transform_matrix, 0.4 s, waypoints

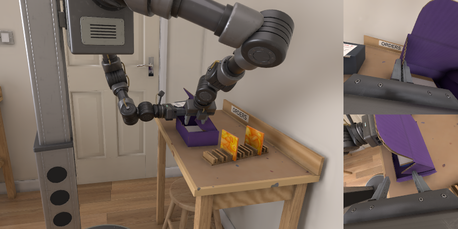R 412 -71 919, 14 60 -79, 97 -22 0, 60. L 480 131 899, 99 -13 -2, -13 -99 3, 2. Base. Camera -64 -917 1260, 38 87 -31, 92 -39 4
right matrix: 0.174 0.975 0.140 0.412 0.770 -0.223 0.598 -0.071 0.614 0.004 -0.789 0.919; gripper: 0.060
left matrix: 0.023 -0.130 0.991 0.480 0.025 -0.991 -0.131 0.131 0.999 0.028 -0.020 0.899; gripper: 0.002
base: 0.000 0.000 0.000

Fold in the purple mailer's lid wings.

right matrix: 0.132 0.985 0.108 0.410 0.778 -0.170 0.604 -0.072 0.614 0.004 -0.789 0.916
left matrix: -0.018 -0.134 0.991 0.478 0.021 -0.991 -0.134 0.129 1.000 0.019 0.021 0.894; gripper: 0.003
